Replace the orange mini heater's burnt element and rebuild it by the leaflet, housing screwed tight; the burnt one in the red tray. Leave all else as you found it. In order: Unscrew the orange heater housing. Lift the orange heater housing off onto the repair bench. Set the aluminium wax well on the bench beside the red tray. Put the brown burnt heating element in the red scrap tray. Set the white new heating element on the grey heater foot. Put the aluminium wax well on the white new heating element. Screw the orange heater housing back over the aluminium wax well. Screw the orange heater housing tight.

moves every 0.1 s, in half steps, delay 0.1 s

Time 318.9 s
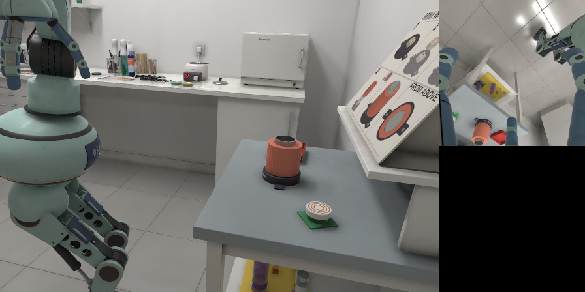C521 R419522390500600500488500599142t500418647i571541647m429541647e396434470

hold
B502498500
B506493500
B512486500
B518479500
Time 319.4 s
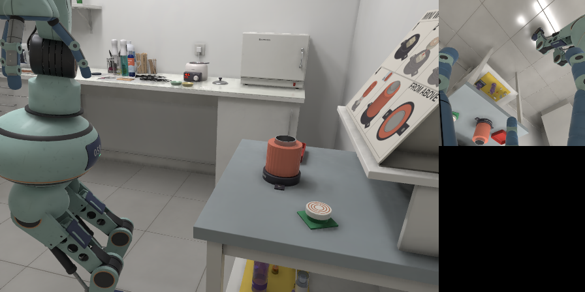C521 R420522389500600500488500599142t500418647i571541647m429541647e397434469

B522474500
B525470500
B528467500
B529466500
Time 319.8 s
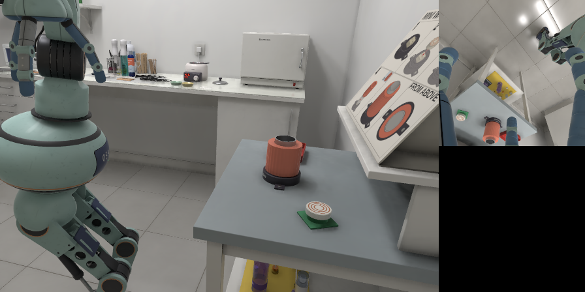C521 R432522378500600500488500599142t500418647i571541647m429541647e408434459

B527468500
B524471500
B521475500
B517480500
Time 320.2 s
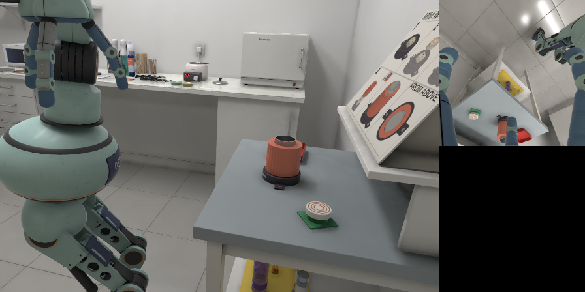C521 R445522365500600500488500599142t500418647i571541647m429541647e421434447

B511487500
B505494500
hold
hold
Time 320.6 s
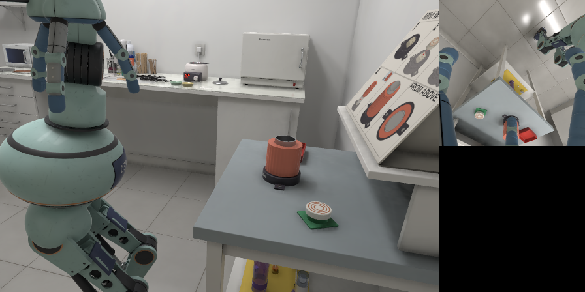C521 R450523361500600500488500599142t500418647i571541647m429541647e427434441

hold
hold
hold
hold
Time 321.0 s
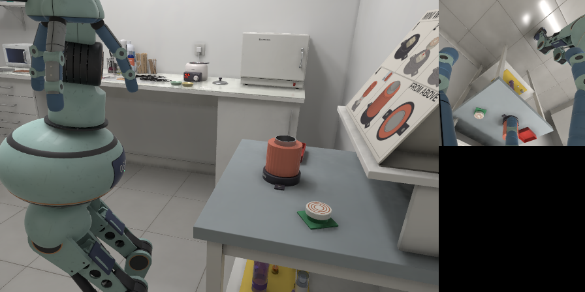C521 R450522361500600500488500599142t500418647i571541647m429541647e427434441

R515504511500518500500t500501500i499500500m501500500
R536510524500538500500t500505501i494497502m506497502
R559516540500560500500t500503500i498499500m502499500
R575520553500580500500t500508503i489493504m511493504
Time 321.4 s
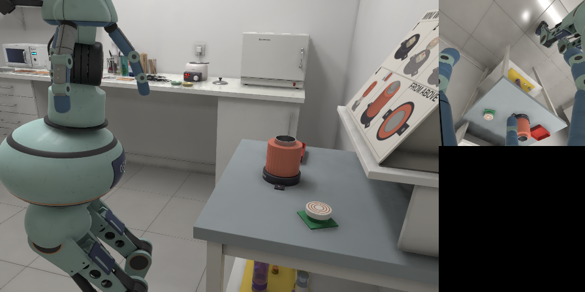C521 R455524364500600500508500600142t500421647i568540648m432540648e427434442

R584522558500592500500t500502499i499499499m501499499
R589524562502596499500t500507502i491495503m509495503
R589524562501598497500t500499498i502501497m498501497
R589526562499600498500t500502500i498499500m502499500
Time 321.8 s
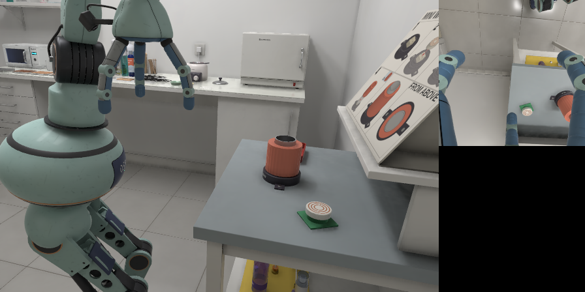C521 R474529378500600500570500571128t500427648i562536649m438536649e430434446

R588524561499598498500t500512502i484491502m515491502
R591524561501598497500t500504499i499500498m501500498
R592526563502600496500i501501498m499501498
R591526561501598497500t500498498i505503497m495503497
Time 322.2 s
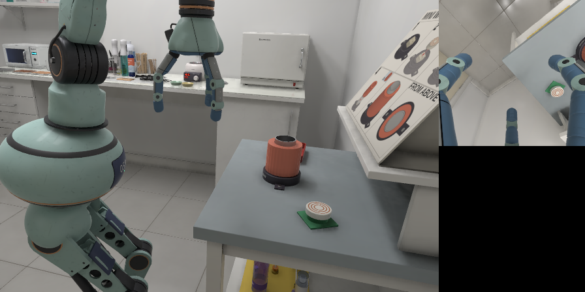C521 R493534391499600499600501505113t500433648i555532649m445532649e435435447

R592526563502600499500i501500499m499500499
R595524563502600499500t500509501i487492501m513492501
R591524561501598497500t500504500i497498500m503498500
R589526562501598497500t500509500i493496501m507496501
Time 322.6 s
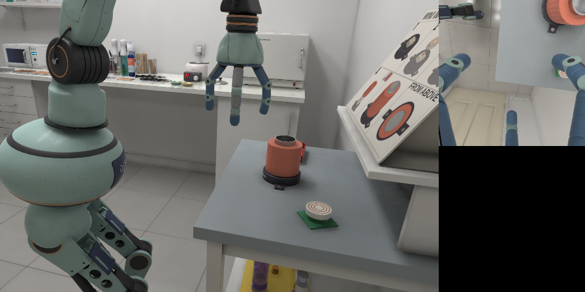C521 R513540405499600500577501436109t500435648i553531648m446531648e445439447

R592526563501600497500t500518499i482490499m518490499
R591524561501598497500t500500499i499500499m501500499
R587524559501594497500t500497499
R577522551501584497500t500495500i506503499m494503499
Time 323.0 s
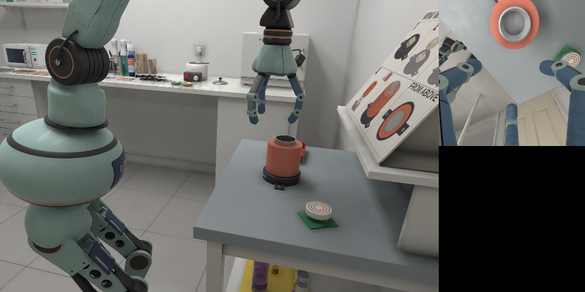C521 R532545419499600500513500401089t500445647i544526648m456526648e457445447

R559516540501564497500
R539510524501542497500t500501500i501500500m499500500
R520506511501522497500t500499500i502501500m498501500
hold
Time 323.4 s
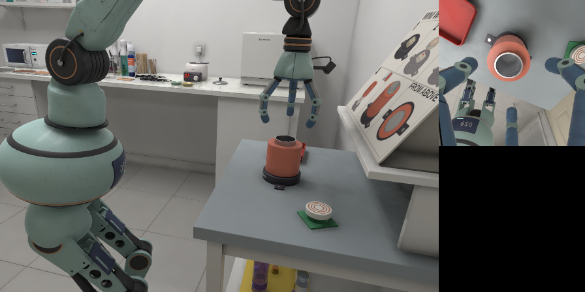C521 R544548427500600500472500404098t500442647i549528647m451528647e466452449

R500500500
hold
R500502500500504500500
R498518501500524500500
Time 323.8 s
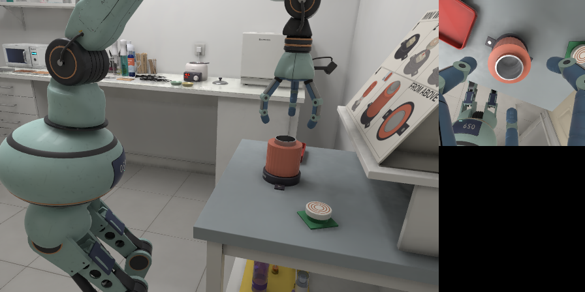C521 R544548427500600500470500405101t500441647i551529647m449529647e466452449

R496536505500550500500t500501500m501500500
R496552505500578500500
R498560504500596500500m500500499
R498566504500604500500t500507500i492496500m507496500
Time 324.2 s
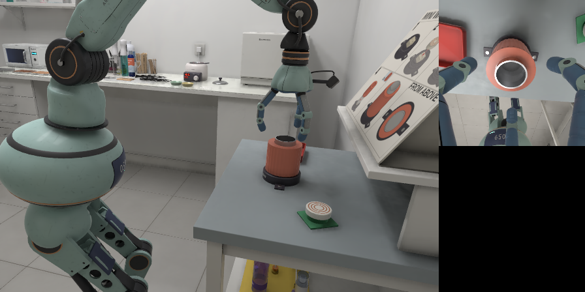C521 R543557428500600500432500427100t500442647i551529647m450529647e468453449

R501564502499602498500t500503500i497498500m502498500
R500552500499584498500t500509500i489494500m511493500
R500534500502558499500t500501500i497498500m504498500
R500518500502530499500t500508500i490494500m510494500
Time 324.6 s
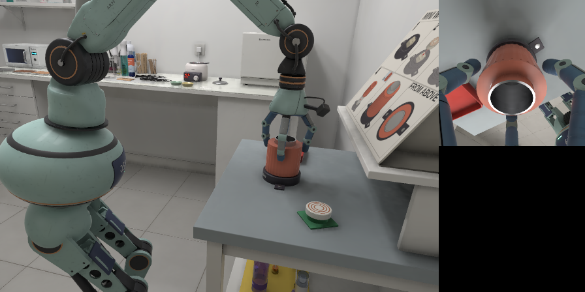C521 R543569428500600500401500486086t500448647i544525647m456525647e473458448

R500506500500510500500t500506500i496498500m504498500
Rt500509500i500500499m500499500
Rt500508499i487493498m513492498
Rt500520495i471484491m528483491
Rt500530491i459477483m541476483
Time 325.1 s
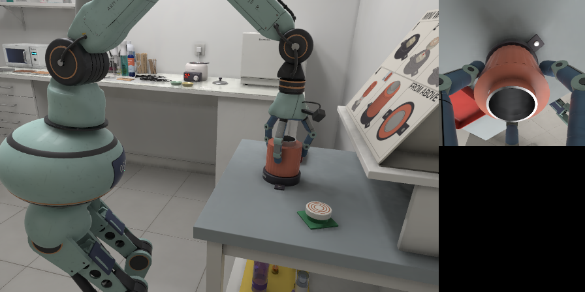C521 R543571428500600500400500495078t500453647i541523647m459524647e474459447

hold
Rm539477483
Ri461479484
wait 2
R500498500500478500500
R500498500500454500500
R501498502500432500500i463477484m540479484
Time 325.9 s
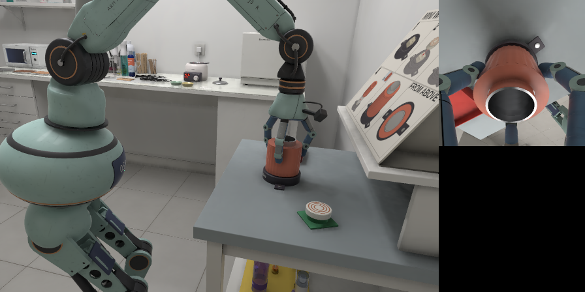C521 R543571428500600500401500484076t500453646i538524646m459522646e474459447

R501498502500414500500
R501498502500400500500
R501498502500392500500
R501498502500390500500
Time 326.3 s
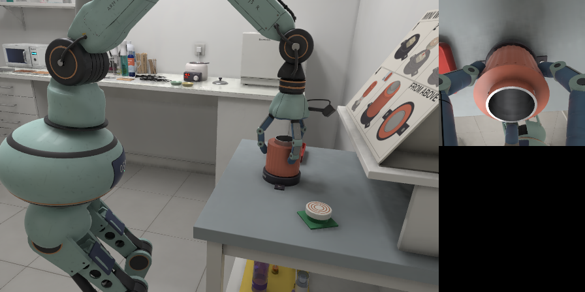C521 R543571428500600500432500427076t500454646i539523646m460523646e474459447

R501498502500390500500
R501498502500390500500
R501498502500390500500
R501498502500390500500
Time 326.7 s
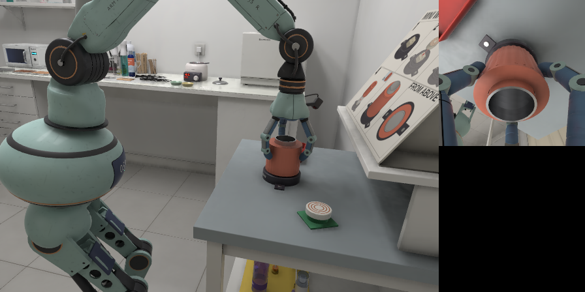C521 R543571428500600500510500400076t500454646i539523646m460523646e474459447

R501498502500392500500
R501498502500392500500
R499498503500390500500
R499498503500390500500
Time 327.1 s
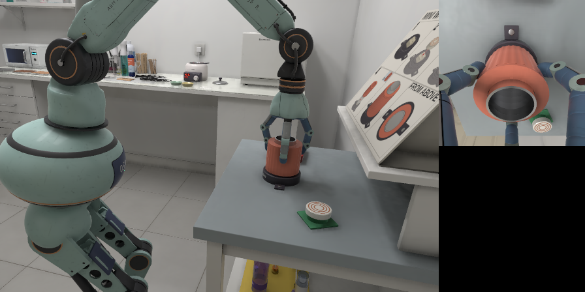C521 R543571428500600500579500439076t500454646i539523646m460523646e474459447

R501498502500390500500
R501498502500390500500m541479483
R499498503498392501500
R499498503498390501500
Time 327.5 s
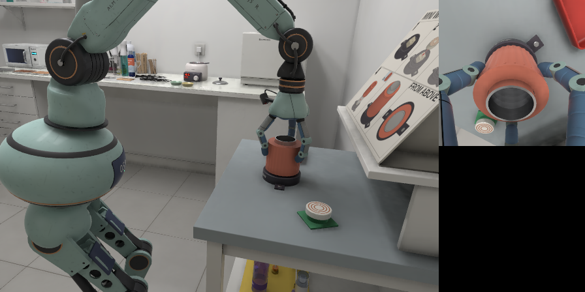C521 R543570428500600500598500518076t500453646i539523646m460523646e474459447

R499498503500392500500
R498498501500392500500
R498498501498392501500
R500498500498390501500
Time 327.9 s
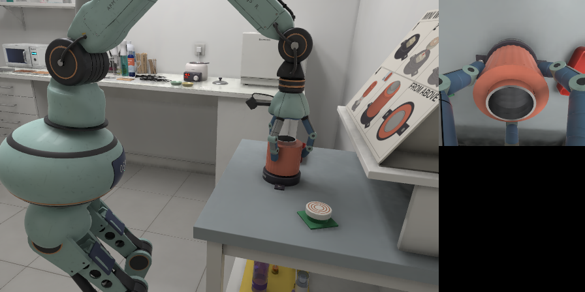C521 R543570428500600500553500585076t500453646i539523646m460523646e473459448

R500498500500390500500
R498498501500388500500
R498498501498390501500
R500498500498400501500
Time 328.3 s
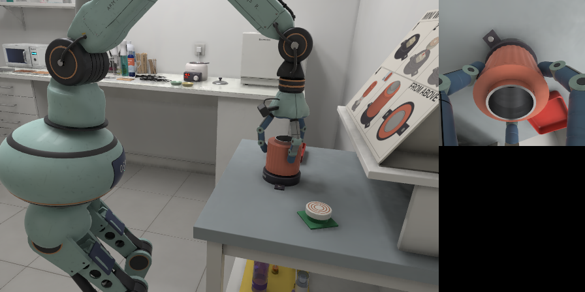C521 R543570428500600500473500596076t500453646i539522646m460523646e473459447

R500498500500414500500
R500498500500432500500
R500498500499452498500t500523495i470484490m531484490
R501498502499476498500t500508499i489494498m511494498
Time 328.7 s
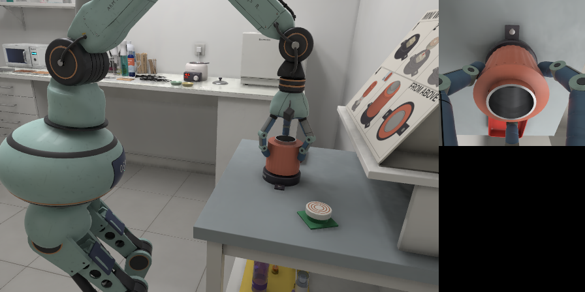C521 R543570428500600500424500565076t500453646i539522646m460523646e473459447

R501498502500492500500t500499500i501500500m499500500
Rt500497500i502501500m497501500
Rt500495500i503502500m496502500
Rt500494500i505503500m495503500
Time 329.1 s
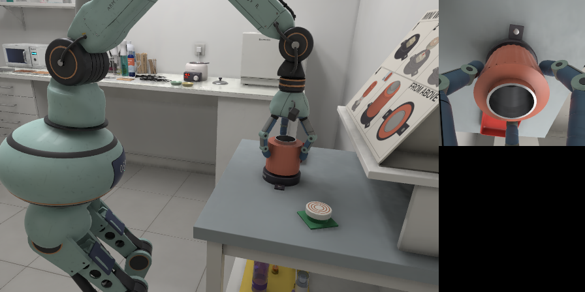C521 R543570428500600500419500559082t500451647i542524647m458525646e473459447

Rt500496500i505504500m496502500
Rt500499500i503502500
R499500498500504500500t500499500i502502500m498501500
R499500498500528500500
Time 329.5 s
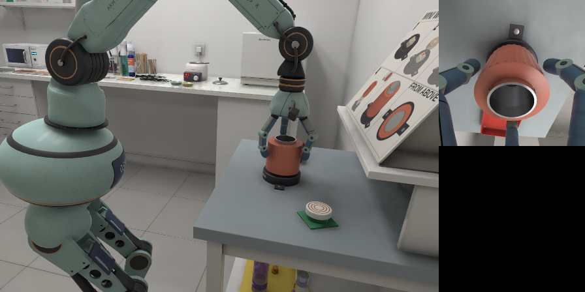C521 R543570428500600500420500559091t500446647i547527647m454527646e473458448

R500500500500558500500
R501500502500580500500
R500500500500592500500
R500500500500596500500
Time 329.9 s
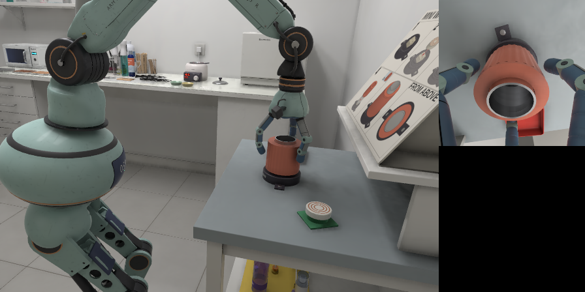C521 R543570428500600500456500590093t500445647i547527647m453527646e473458448

R500500500500598500500
R500500500500598500500
R500500500500600500500
R500500500500596500500
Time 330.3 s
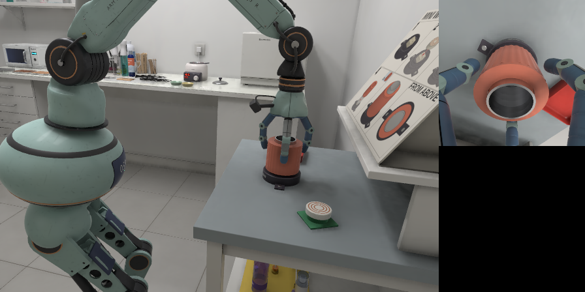C521 R543570428500600500528500596093t500445647i547527647m453527646e473458448

R500500500500596500500
R500500500500598500500
R500500500500598500500
R500500500502596499500
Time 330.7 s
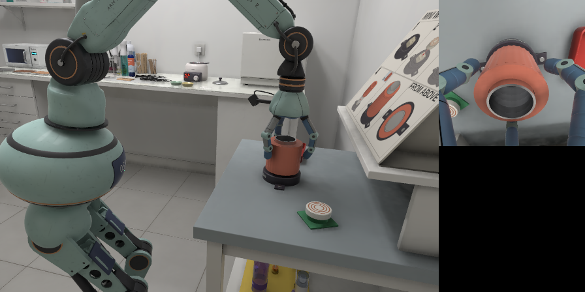C521 R543570428500600500586500551093t500445647i547528647m453527646e473458448

R500500500502596499500
R500500500500598500500
R500500500500598500500
R500500500500598500500
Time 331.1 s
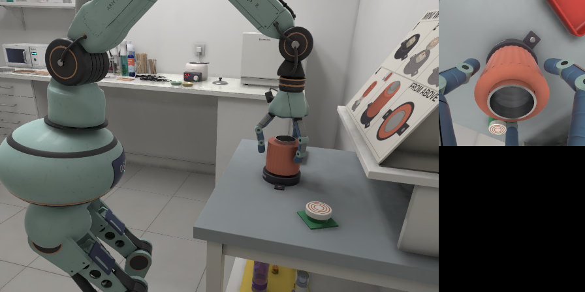C521 R543570428500600500598500481093t500445647i547528647m453527646e473458448

R500500500500598500500
R500500500500598500500
R500500500500598500500t500501500i499499500m501499500
R500500500499596498500t500505500i494497500m506496500
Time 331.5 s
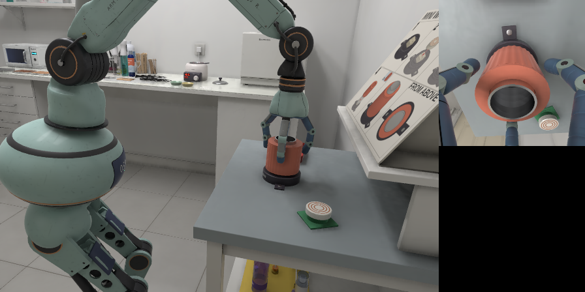C521 R543570428500600500558500419093t500445647i547527647m453527646e473459448

R500500500499590498500t500501500i499500500m501499500
R500500500500574500500i499500500
R500500500500552500500t500499500i502501500
R500500500500528500500i501500500
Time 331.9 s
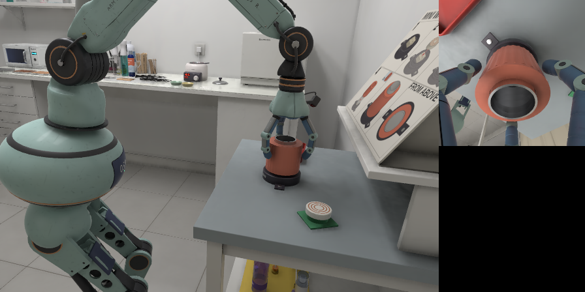C521 R543570428500600500502500400088t500447647i545527647m455526646e473459448

hold
hold
Rt500506500i495497500m505497500
Rt500503500i496498500m504498500
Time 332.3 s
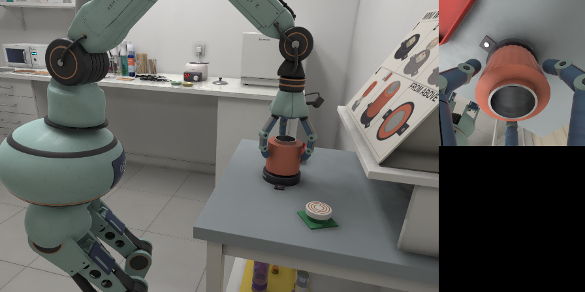C521 R543570428500600500494500400089t500447647i546526647m455526646e473459448

Rt500513499i483490498m517490498
Rt500505500i500499500m504498500
Rt500501500i498499500m502499500
Rt500513498i483490497m517491497
Rt500525494i467481490m532482490
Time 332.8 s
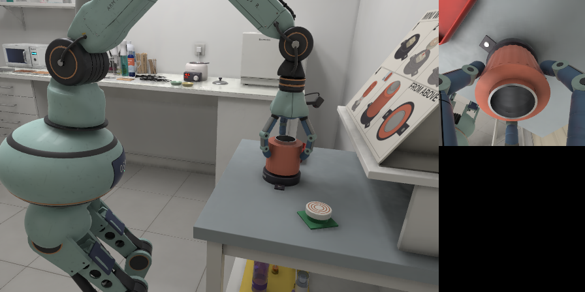C521 R543570428500600500494500400079t500453647i542524647m459523647e473459448

Rt500533490i459476483m540477483
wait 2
R500500500500478500500t500531491
R500500500500454500500
R500500500500434500500
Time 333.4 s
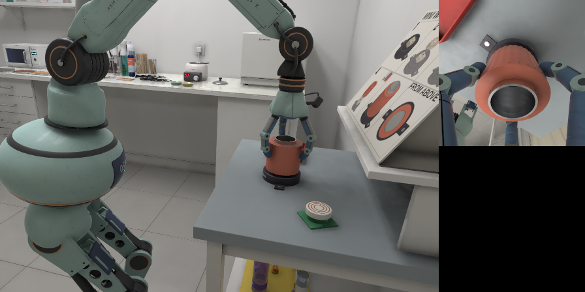C521 R543570428500600500501500400076t500455646i540524647m460523646e473459448

R500500500500416500500
R500500500500404500500
R500500500501400502500
R500500500501396502500
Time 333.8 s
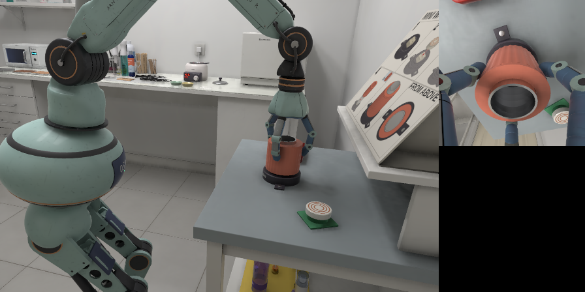C521 R543570428500600499556499417076t500455646i540524647m460523646e473458448

R500500500500398500500
R500500500500396500500
R501500502500398500500i461476483m540479483
R501500502500398500500
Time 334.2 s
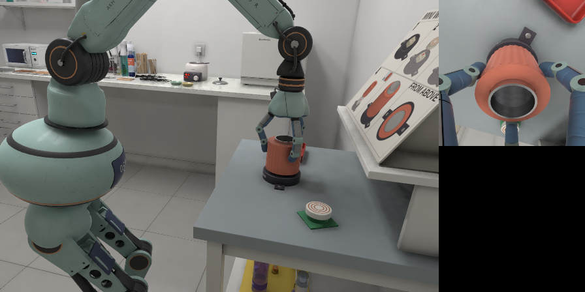C521 R543570428500600500598500482076t500455646i540524646m460522646e473458448

R500500500500396500500
R500500500499400503500
R501498502498400501500
R501498502500396500500
